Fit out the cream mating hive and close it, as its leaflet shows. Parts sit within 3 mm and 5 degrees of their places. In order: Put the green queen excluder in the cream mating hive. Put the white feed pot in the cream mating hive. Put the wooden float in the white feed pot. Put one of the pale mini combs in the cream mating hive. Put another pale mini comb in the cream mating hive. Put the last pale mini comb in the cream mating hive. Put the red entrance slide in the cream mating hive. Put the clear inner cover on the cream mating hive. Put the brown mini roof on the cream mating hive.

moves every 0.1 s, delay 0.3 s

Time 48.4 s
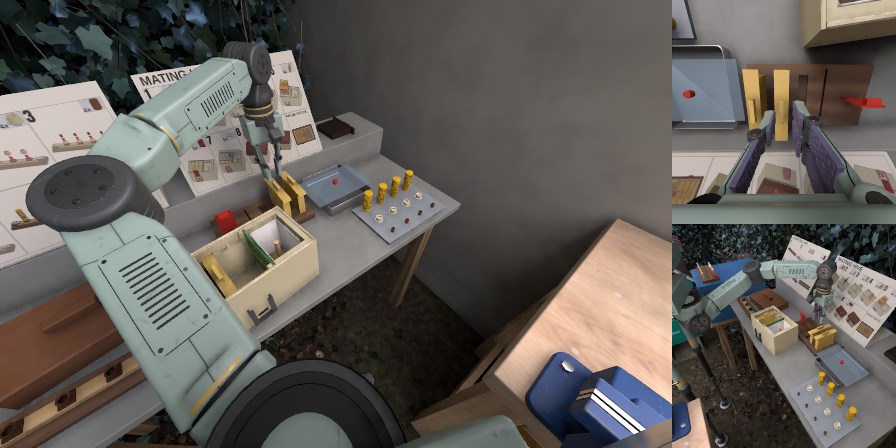C547 R458594389500600499418499443022e432550304

hold
hold
R499505500
R500511500
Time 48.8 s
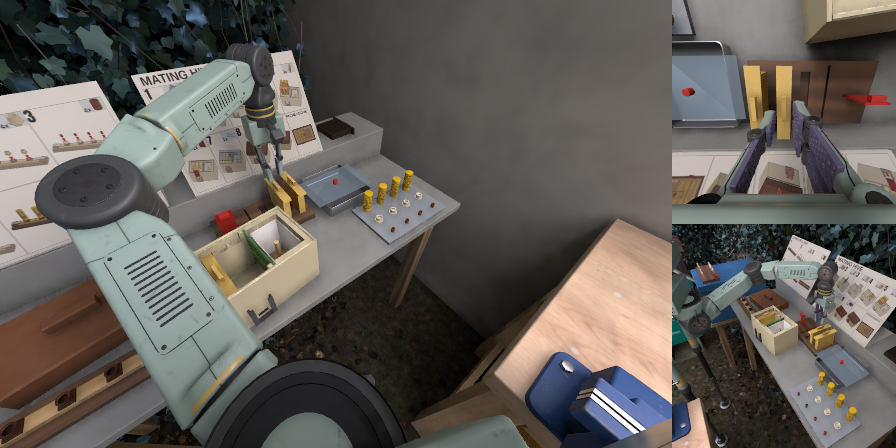C547 R458595389500600500418500443022e432550304

R500520500
R500523500
R500521500
R500515500
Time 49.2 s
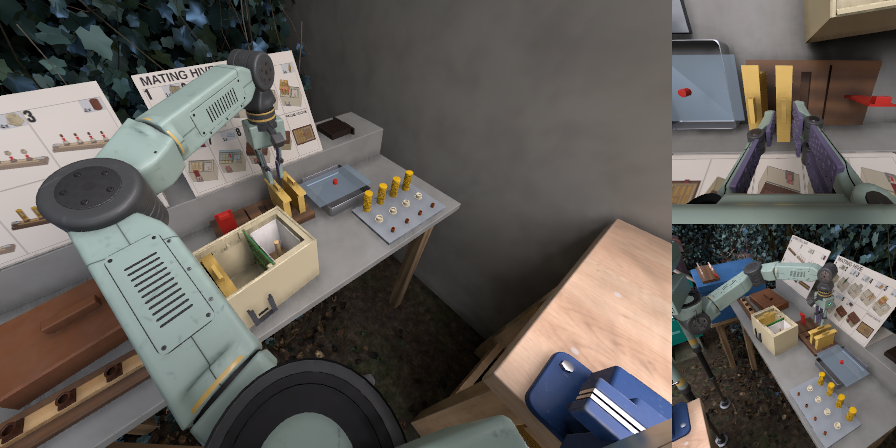C547 R458598389500600500418500443022e431551304

R500508499
hold
R500500500
R500500500500500500485
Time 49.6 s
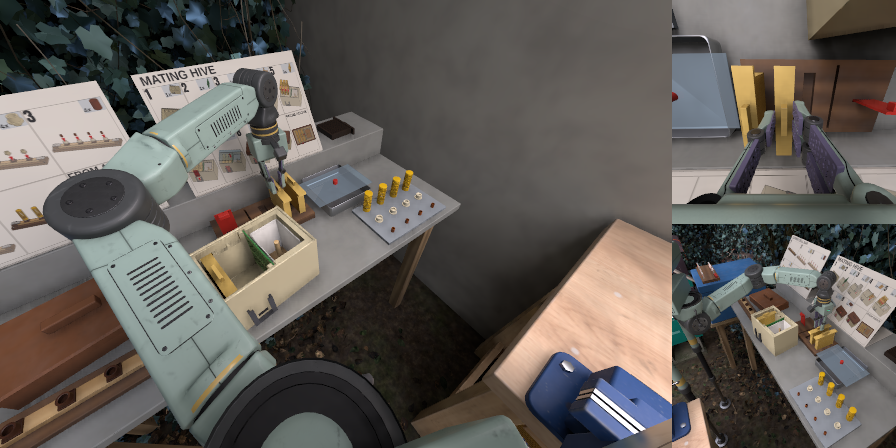C547 R458606389500600500418500443022e430555304

hold
R500500500
hold
hold
hold
